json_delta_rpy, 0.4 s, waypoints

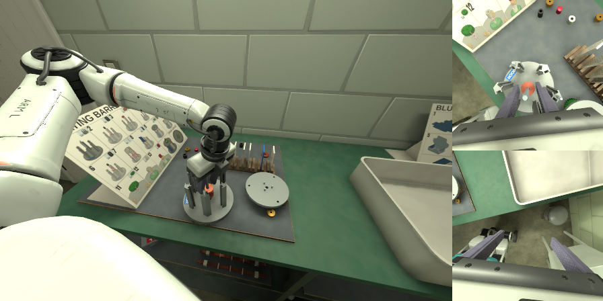R 384 -348 289, 0 0 -100, 0 -100 0, 128. L 381 270 95, 5 26 -97, 98 -18 0, 44. Head 32 38. Camera 143 46 489, 67 42 -62, 53 -85 0

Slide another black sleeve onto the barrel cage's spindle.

{"right": {"position": {"x": -0.1, "y": 0.0, "z": 0.1}, "rotation": {"roll": 0.0, "pitch": 0.0, "yaw": -0.1}}, "left": {"position": {"x": -1.1, "y": 0.2, "z": 65.6}}}
